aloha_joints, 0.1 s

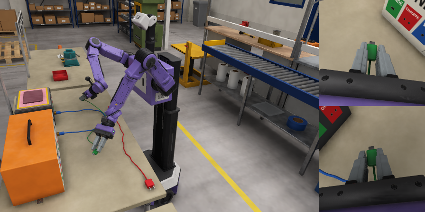R joints 121 20 52 118 -61 -121 9, 470 -184 87, 42 -65 -63, -84 -55 1, 21. L joints 145 12 0 119 36 50 135, 573 385 90, 67 51 -54, 60 -80 0, 21. Torso joints 716. Base. Camera 830 1308 871, -49 -72 -49, -84 53 5
[2.537, 0.207, -0.004, 2.072, 0.623, 0.865, 2.364, 0.22, 2.117, 0.347, 0.913, 2.066, -1.072, -2.109, 0.151, 0.22, 0.716, 0.000, 0.000, 0.000]

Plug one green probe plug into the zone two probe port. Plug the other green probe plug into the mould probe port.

[2.533, 0.238, 0.030, 2.071, 0.454, 0.804, 2.389, 0.00, 2.038, 0.481, 0.965, 2.096, -1.348, -2.057, -0.087, 0.00, 0.715, 0.000, 0.000, 0.000]
